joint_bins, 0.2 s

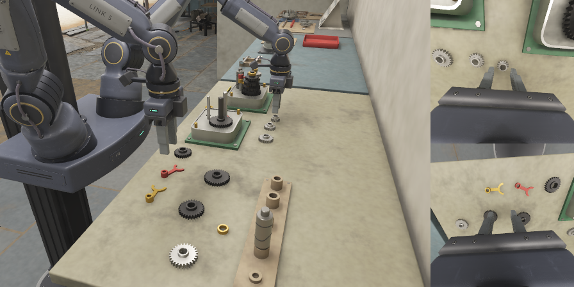R joints -20 16 -10 114 -20 55 21, 387 -180 986, 0 1 -100, -4 100 1, 37. L joints -1 47 -16 72 -10 59 -6, 573 306 901, 0 0 -100, 1 100 0, 36. Torso joints 517. Base. Camera 679 -784 1358, -25 84 -49, 96 29 0

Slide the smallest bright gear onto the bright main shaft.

139 121 121 131 126 126 116 86 129 129 128 128 128 127 128 84 128 128 128 128
